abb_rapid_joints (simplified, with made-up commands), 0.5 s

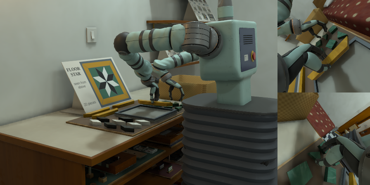R joints 64 56 -74 92 145 -127 -96, 386 -266 51, 0 0 -100, -98 -17 0, 36, tips 13 15 104, 20 64 105, 6 64 105. L joints 90 26 -99 89 100 -30 0, 426 -92 66, 0 0 -100, -8 100 0, 20, tips 13 -23 104, 19 -56 105, 5 -56 105. Torso joints 268. Base. Camera -441 1390 423, 54 -83 -18, -84 -54 0
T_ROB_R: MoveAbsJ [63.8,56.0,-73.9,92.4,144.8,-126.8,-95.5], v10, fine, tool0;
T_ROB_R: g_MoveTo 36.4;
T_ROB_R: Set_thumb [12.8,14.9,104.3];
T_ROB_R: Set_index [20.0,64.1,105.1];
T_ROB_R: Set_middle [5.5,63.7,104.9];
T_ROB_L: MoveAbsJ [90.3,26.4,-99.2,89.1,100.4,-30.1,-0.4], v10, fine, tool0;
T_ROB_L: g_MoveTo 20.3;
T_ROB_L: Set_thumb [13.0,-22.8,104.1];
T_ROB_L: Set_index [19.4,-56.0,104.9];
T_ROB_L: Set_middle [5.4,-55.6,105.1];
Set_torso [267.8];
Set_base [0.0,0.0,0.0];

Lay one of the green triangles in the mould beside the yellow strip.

T_ROB_R: MoveAbsJ [63.8,56.0,-73.9,92.5,144.8,-126.8,-95.5], v10, fine, tool0;
T_ROB_R: g_MoveTo 36.2;
T_ROB_R: Set_thumb [12.9,14.6,104.3];
T_ROB_R: Set_index [20.0,63.9,104.8];
T_ROB_R: Set_middle [5.5,63.3,104.9];
T_ROB_L: MoveAbsJ [87.9,26.3,-96.9,88.4,106.0,-33.4,-9.3], v30, fine, tool0;
T_ROB_L: g_MoveTo 5.6;
T_ROB_L: Set_thumb [14.0,-36.9,100.0];
T_ROB_L: Set_index [18.7,-49.2,103.1];
T_ROB_L: Set_middle [4.6,-47.1,102.1];
Set_base [0.1,-0.1,0.0];
